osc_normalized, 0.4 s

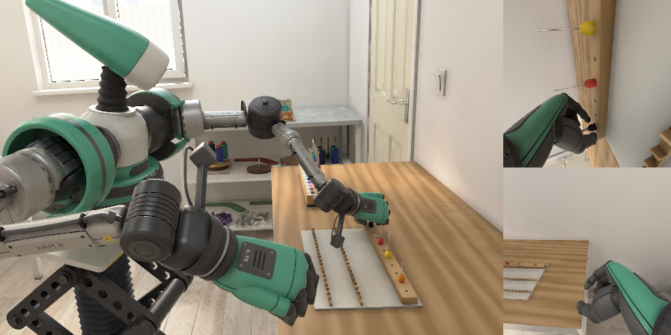R 512 -388 210, 1 60 -80, 100 -3 -1, 13, tips 15 27 124, 15 67 126, 6 44 74, -10 41 66, -21 39 60. L 630 250 38, -4 81 -58, -100 -3 2, 11, tips 16 -29 125, 15 -65 126, 6 -44 72, -10 -41 65, -22 -40 59. Base. Camera 603 -880 522, -24 93 -28, 97 24 -5

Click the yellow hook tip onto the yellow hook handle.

[0.000, 0.000, 0.000, 0.000, 0.000, 0.000, 0.72, 0.000, 0.000, 0.000, 0.000, 0.000, 0.000, 0.000, 0.000, 0.000, 0.000, 0.000, 0.000, 0.000, 0.000, 0.000, 0.003, -0.093, 0.068, 0.000, 0.000, 0.000, 0.78, 0.000, 0.000, 0.000, 0.000, 0.000, 0.000, 0.000, 0.007, 0.005, 0.000, 0.000, 0.000, 0.005, 0.005, 0.006, 0.000, 0.000, 0.000]
